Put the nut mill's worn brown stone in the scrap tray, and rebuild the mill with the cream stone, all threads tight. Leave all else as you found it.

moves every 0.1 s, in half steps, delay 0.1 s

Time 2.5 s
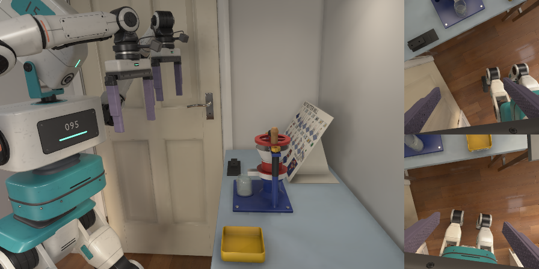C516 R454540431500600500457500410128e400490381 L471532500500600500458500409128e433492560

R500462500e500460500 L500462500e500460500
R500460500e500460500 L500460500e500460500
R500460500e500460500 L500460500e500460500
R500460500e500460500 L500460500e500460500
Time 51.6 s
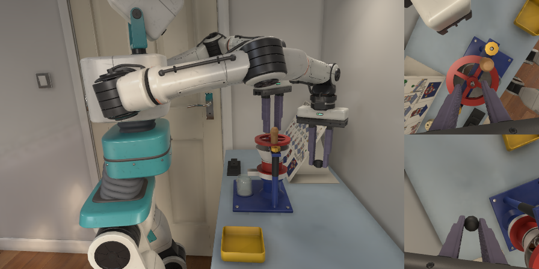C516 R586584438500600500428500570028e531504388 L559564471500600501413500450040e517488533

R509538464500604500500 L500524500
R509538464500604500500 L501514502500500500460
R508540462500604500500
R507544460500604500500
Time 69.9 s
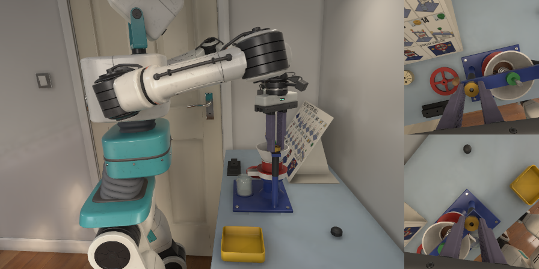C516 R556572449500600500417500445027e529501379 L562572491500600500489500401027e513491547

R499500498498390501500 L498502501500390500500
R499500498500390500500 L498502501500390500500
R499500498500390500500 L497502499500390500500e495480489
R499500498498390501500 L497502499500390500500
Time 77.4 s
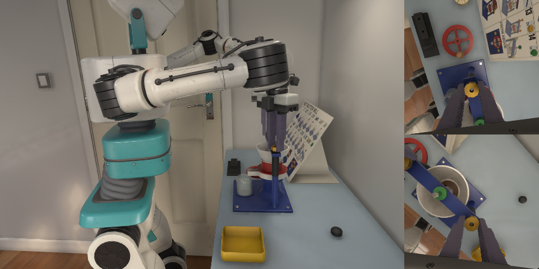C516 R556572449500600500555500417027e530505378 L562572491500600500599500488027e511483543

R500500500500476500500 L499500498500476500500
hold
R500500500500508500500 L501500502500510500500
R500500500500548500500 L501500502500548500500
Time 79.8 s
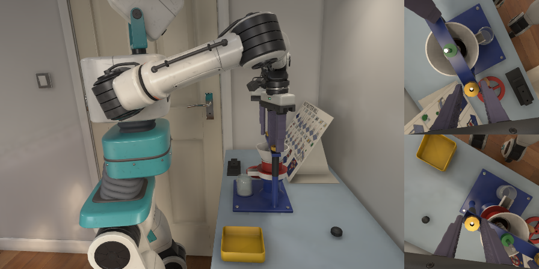C516 R556572449500600500489500599037e527493381 L561572491500600500417500556037e514499549

R501500502499610498500 L501500502500610500500
R500500500499610498500 L500500500500610500500
R500498500500610500500 L500502500500610500500e501508502
R500500500500610500500 L500500500500610500500
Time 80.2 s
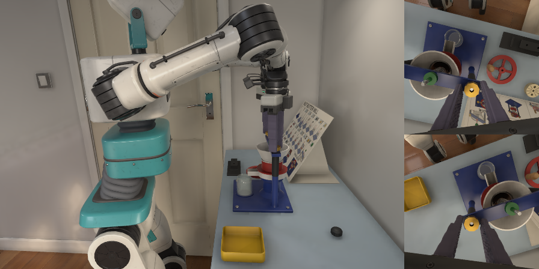C516 R556572449500600500558500581037e526490382 L561572491500600500476500597037e515501550

R500500500500604500500e492478508 L500498500500602500500
R500500500500564500500 L501500502500564500500
R500500500500522500500
hold
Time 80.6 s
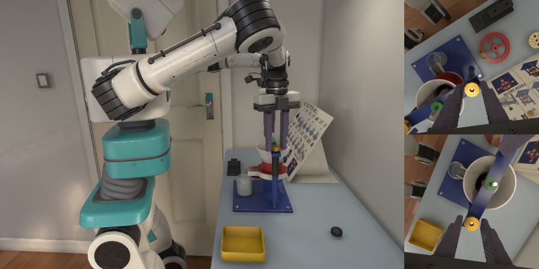C516 R556572449500600500599500515037e525486383 L561572491500600500552500585037e515503550

R500500500500500500463 L500500500500500500463
hold
hold
hold
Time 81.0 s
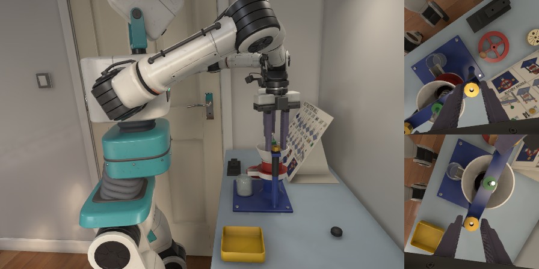C516 R556572449500600500599500513036e525486383 L561572491500600500553500585037e515503550

hold
hold
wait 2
R500500500500454500500 L500500500500454500500
R500500500500406500500 L500500500500406500500e497486499
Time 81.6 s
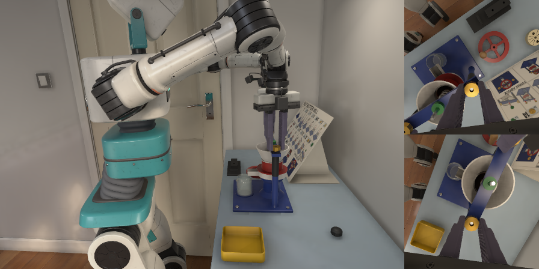C516 R556572449500600500599500513027e525486383 L561572491500600500553500585027e515503550

R500500500500390500500 L500500500500390500500
R500500500500390500500 L500500500500390500500
R500500500501390502500 L500500500500390500500e497488499
R500500500501390502500 L500500500500390500500
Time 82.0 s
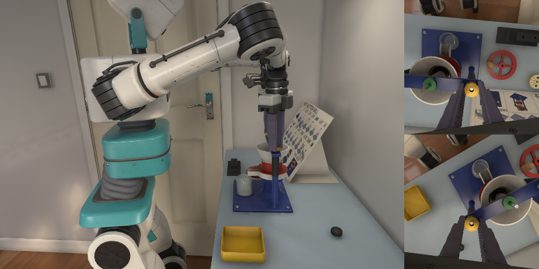C516 R556572449500600500562500578027e527490381 L561572491500600500480500598027e515501550

R500500500500390500500 L500500500500390500500
R500500500500390500500e503512497 L500500500500390500500e497488499
R499500498500390500500 L500500500500390500500
R499500498500390500500 L500500500500390500500
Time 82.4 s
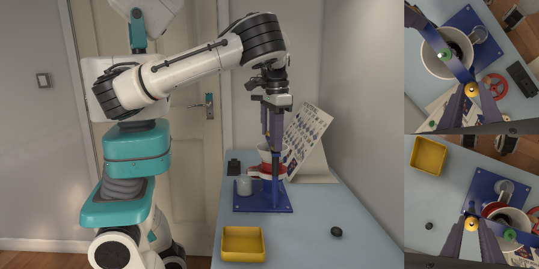C516 R556572449500600500484500599027e528494380 L561572491500600500414500551027e514498549

R499500498498390501500 L500500500500390500500e497484497
R499500498498390501500 L498500501500388500500
R499500498500390500500 L498500501500388500500
R499500498498390501500 L498500501500390500500e498484494
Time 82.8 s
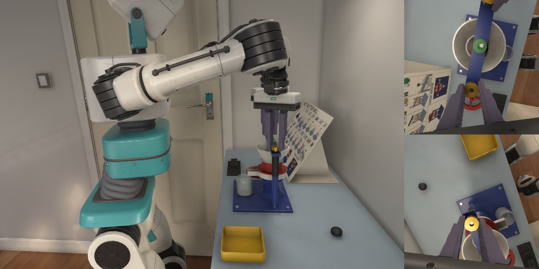C516 R556572449500600500416500554027e528497379 L562572491500600500405500470027e514496549

R499500498498388501500 L498500501500390500500
R499500498500388500500 L498500501500390500500
R499500498498390501500e500506500 L498500501500390500500e497482493
R499500498498390501500 L498500501500390500500
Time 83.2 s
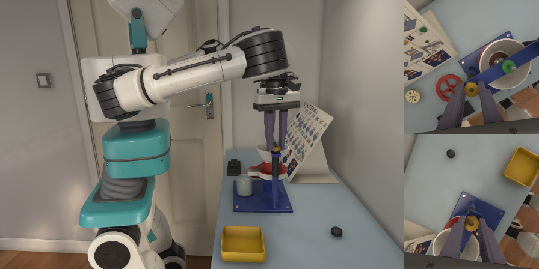C516 R556572449500600501404500473027e529501379 L562572491500600500459500409027e513493548

R499500498500390500500 L498500501502390499500
R499500498498390501500 L498500501500390500500e498480490
R499500498498390501500 L497500499500390500500
R499500498500390500500 L497500499500390500500e496478486
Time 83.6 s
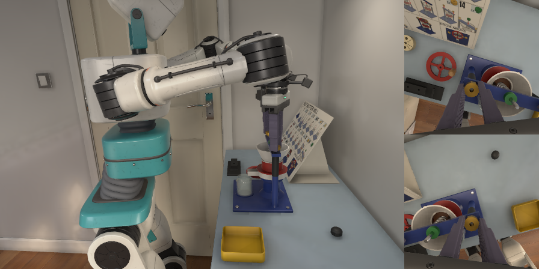C516 R556571449500600500455500411027e529503379 L562572491500600500540499408027e512489546

R499500498500390500500 L497500499500390500500
R500500500498390501500 L497500499500390500500
R500500500498388501500e501502502 L497500499500390500500e496478486
R500500500500396500510 L499500498500396500510
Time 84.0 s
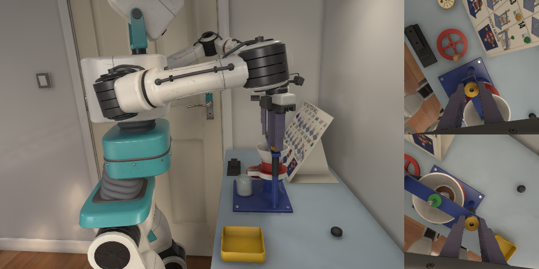C516 R556571449500600500526500404027e530505379 L562572491500600500591500458027e511485544

R500500500500436500500 L499500498500434500500
R500500500500476500500 L499500498500476500500
R500500500500496500500
R500500500500510500500 L500500500500510500500
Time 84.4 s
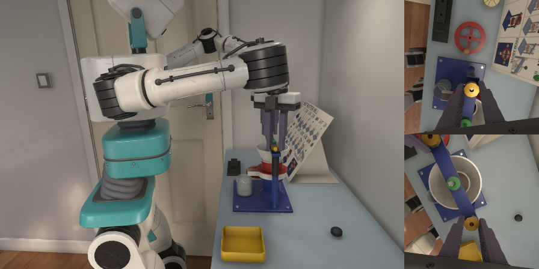C516 R556571449500600500577500436037e530506379 L561572491500600500598500518037e511482542

R500500500500548500500 L501500502500550500500e500506504
R500500500500588500500 L501500502500588500500
R500500500500606500500 L500500500500606500500
R500500500500610500500e498486501 L500500500500610500500e505520513
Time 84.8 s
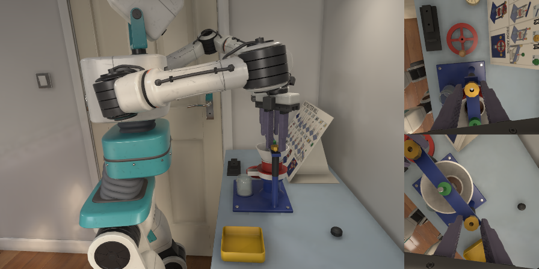C516 R556571449500600500550500414037e530505379 L561572491500600500599500483037e511483543

R500500500500610500500 L500500500500610500500
R500498500500610500500 L500500500500610500500e507518506
R500500500500610500500 L500502500501610502500
R500500500500612500500 L502500499500610500500e504516505
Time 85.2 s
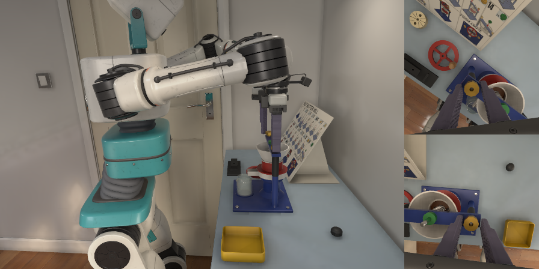C516 R556571449500600500470500405037e529503379 L561572491500600500553500415037e512488546

R500500500500612500500 L500500500500610500500
R500500500500610500500 L500498500500610500500
R500500500500610500500e496484502 L500500500500610500500e504514505
R500500500500610500500 L500500500500610500500
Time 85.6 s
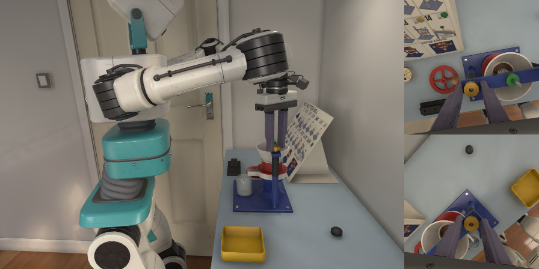C516 R556571449500600500409500459037e529501379 L561572491500600500473500404037e513492548

R500500500500610500500 L498500501502610499500
R500500500499610498500 L500502500502610499500e502512504
R501500502499610498500 L500502500500610500500
R500500500500610500500 L500500500500612500500e502512504
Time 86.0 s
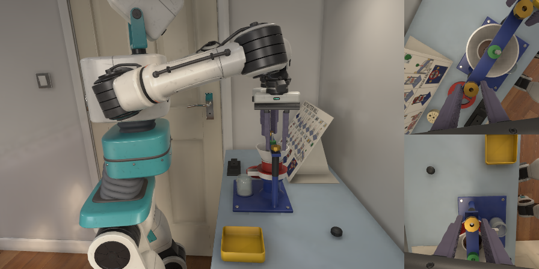C516 R556571449500600500409500541037e528498380 L561572491500600500410500455037e514495549

R500500500500610500500 L500500500500610500500
R500500500500610500500e494480502 L500500500500610500500e503510501
R500500500500610500500 L501500502500610500500
R500498500499610498500 L500498500500610500500
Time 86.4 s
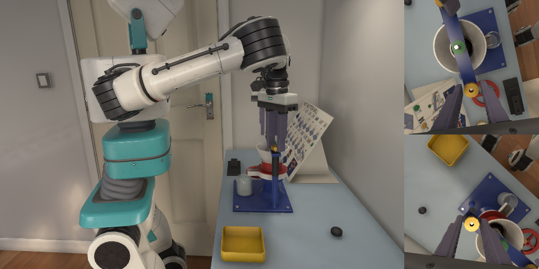C516 R556572449500600500469500595037e528495380 L561572491500600500407500537037e514498549

R500500500499610498500 L500500500500610500500e503508501
R500500500500610500500 L500500500500610500500
R500500500502610499500 L500500500500610500500
R500500500500602500500 L500502500500604500500e501508502
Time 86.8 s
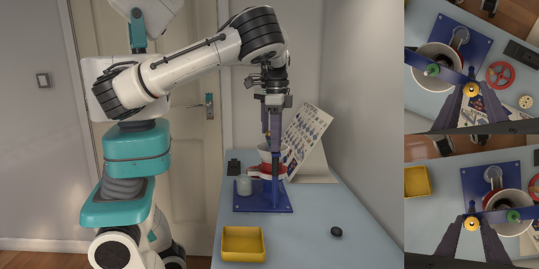C516 R556571449500600500550500587037e527491381 L561571491500600500465500594037e515500550

R500500500500564500500 L500500500500564500500
R500500500500522500500 L500500500500522500500
hold
R500500500500500500463 L500500500500500500463
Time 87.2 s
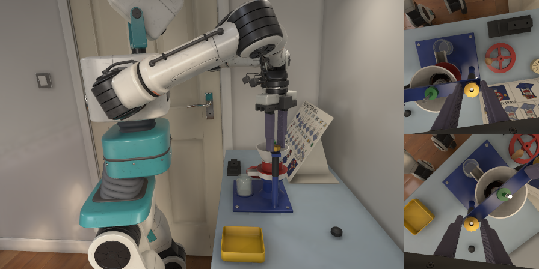C516 R556571449500600500585500553037e526489382 L561572491500600500514500599037e515502550

hold
hold
hold
hold
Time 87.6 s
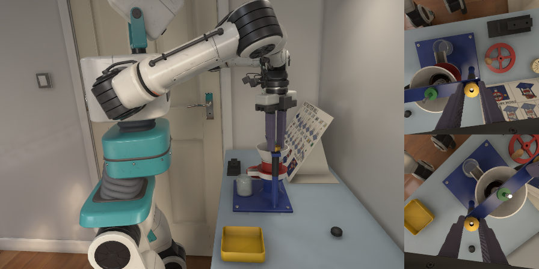C516 R556572449500600500585500553029e526489382 L561572491500600500514500599029e515502550

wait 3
R500500500500456500500 L500500500500454500500
R500500500500410500500 L500500500500410500500e499494498
R500500500500394500500 L500500500500396500500
R500500500500394500500e503512497 L500500500500394500500e497486499
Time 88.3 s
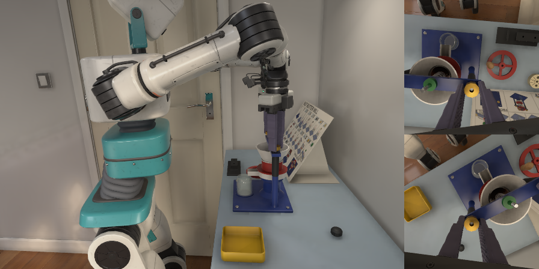C516 R556571449500600500563500577029e527491381 L561572491500600500481500598029e515501550

R500500500500394500500 L500500500500394500500
R500500500500394500500 L500500500500394500500
R499500498500394500500 L500500500500394500500e497488499
R499500498500394500500 L500500500500394500500
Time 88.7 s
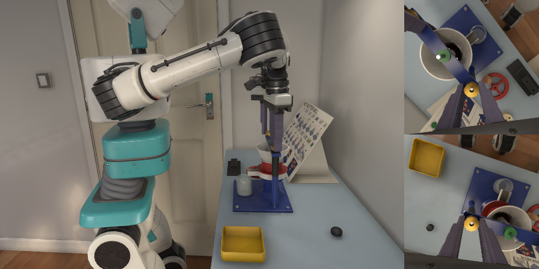C516 R556571449500600500488500599029e528494380 L561572491500600500416500555029e515499550

R499500498498394501500 L500500500500394500500
R499500498498394501500 L498500501500394500500e497484497
R499500498500394500500 L498500501502394499500
R499500498500394500500 L498500501500394500500
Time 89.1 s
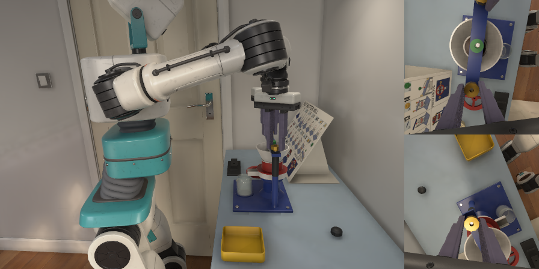C516 R556571449500600500420500560029e528497379 L562572491500600500403500478029e514496549

R499500498498394501500 L498500501500394500500e496482495
R499500498498394501500 L498500501500394500500
R499500498500394500500e501502502 L498500501500394500500
R499500498500394500500 L498500501500394500500
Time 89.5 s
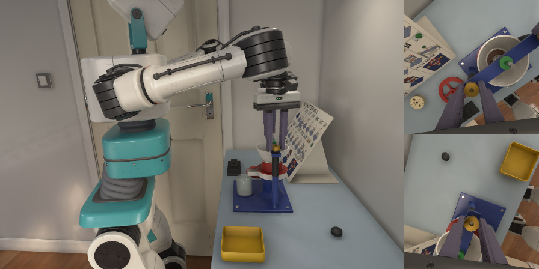C516 R556571449500600500401500484029e529501379 L562572491500600500449500414029e513493548

R499500498500394500500 L498500501500394500500e497482493
R499500498500394500500 L497500499501394502500
R499500498500394500500 L497500499500394500500
R500500500498394501500 L497500499500394500500e494480492
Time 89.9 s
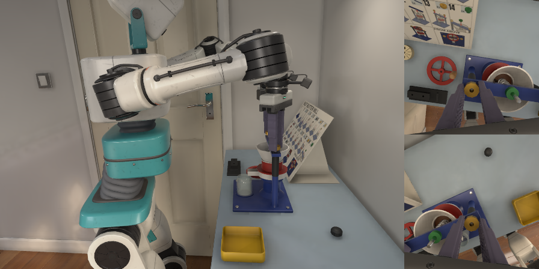C516 R556571449500600500435500424029e529502379 L562572491500600500516500401029e513489546

R500500500498394501500 L497500499498394501500
R500498500500394500500 L499500498498394501500
R500498500500394500500 L499498498500394500500e495478487
R500498500500402500500 L499498498500400500500
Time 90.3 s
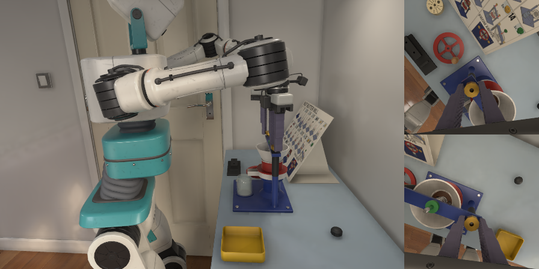C516 R556571449500600500520500402029e530504379 L562571491500600500588500452029e512486545

R500496500500438500500 L499496498500438500500
R500494500 L499492498
hold
hold
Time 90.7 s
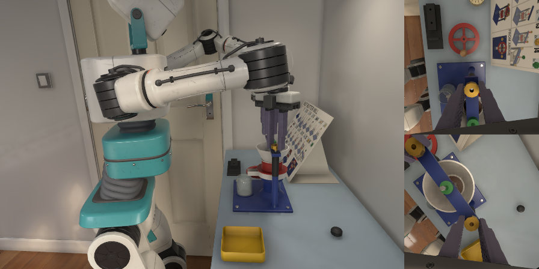C516 R556570449500600500563500422029e530505379 L561571491500600501600500498029e511483543

hold
R499482498 L498482501
R497466497 L498470505500504500500
R486466493 L493476525500510500500
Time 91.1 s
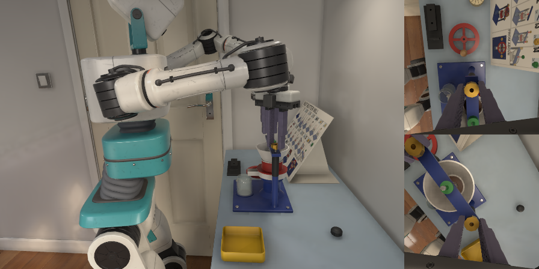C516 R556569449500600500562500422029e530505379 L561569491500600500600500498029e511482543

R474482485500498500500 L487492547500518500500e480494539
R461508475 L482512571498530501500e473504559
R447530468500498500500 L478528587500542500500e468516572
R441554464500496500500 L476540593501552502500e465528576
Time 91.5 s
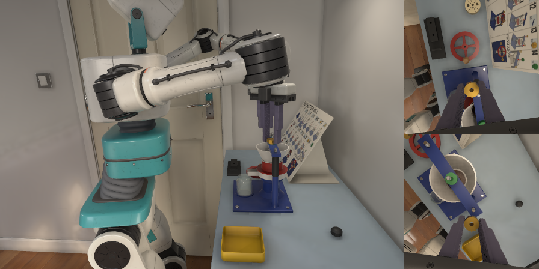C516 R552565447500600500563500422029e528503374 L559566498500600500599500487029e506481552

R441568464e485526454 L475544593501560502500e463532572
R447578466499496503500e485530461 L475548593501566502500e462536568
R453582470499496503500e489536468 L476548591502570499500e460554569
R459588474501496502500e490540476 L477550590502572499500
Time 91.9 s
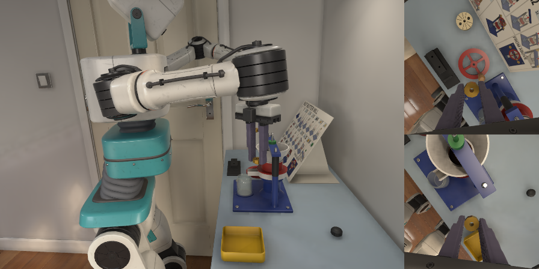C516 R539577439501600500565500424029e525508364 L554575519500600499585500448029e498488568

R465590478500496500500e491544480 L477552590501574502500e475528532
R472592481500496500500e495548487 L477552588501574502500e456538545
R478596483500496500500e495548493 L477552588499574498500e447564553
R483596490 L476558591500574500500
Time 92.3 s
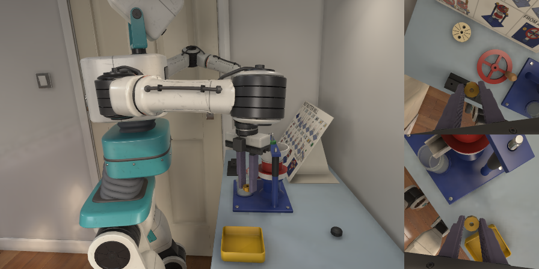C516 R530597433500600500567500426029e523518360 L549587539499600500545500411029e488498580

R489590494500498500500 L478556587502574499500
R496574495 L478556586502570499500
R499552498 L478558586502566499500
R500528500 L479562583500560500500
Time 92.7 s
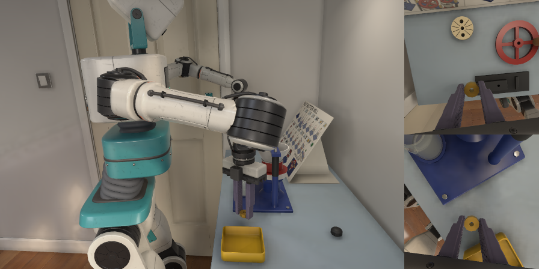C516 R527619431499600500569500427029e522528360 L543601560500600500485500401029e478509588

R500512500499498498515 L479564578500552500500
R500504500 L482560566502542499500
R500502500500500500500 L487556551502532499500
L493546529502518499500
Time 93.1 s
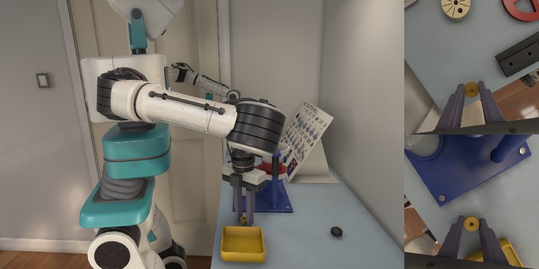C516 R527623431500600500569500428041e522530361 L538614577500600500448500414029e472515591

L498536510500508500500
L501522502
L502512499499500498515
hold
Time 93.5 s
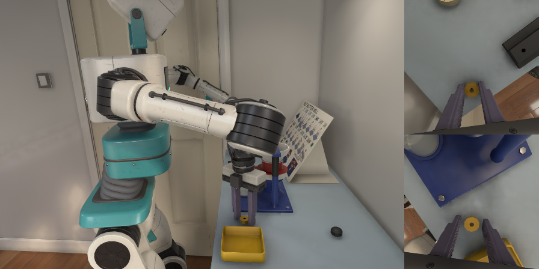C516 R527623431500600500569500428044e522530361 L537623581499600500441500420029e474517590

L500502500
hold
hold
hold
